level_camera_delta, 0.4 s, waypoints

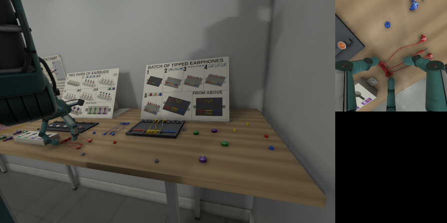R -420 238 536, 13 99 0, 9 -2 -100, 64, tips 0 -40 147, 35 20 147, -35 20 147. Base. Camera 255, -3 30 95, 100 10 0

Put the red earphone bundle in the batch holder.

R501504500501501500501t500500500i500500500m500500500 B500500500
